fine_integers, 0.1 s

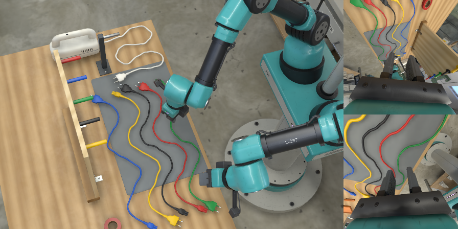R 617 -33 116, 0 -1 -100, -85 -53 1, 30. L 628 289 292, 43 -39 -82, 86 -10 50, 30. Camera 957 691 1676, -19 -41 -89, -95 31 5
61745,-3262,11590,27370,-15220,41,2995,62781,28864,29165,19634,15993,1223,2985

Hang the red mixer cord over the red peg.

62891,-1044,9990,29000,-12057,43,2995,63637,28955,30228,20425,14194,1963,2985
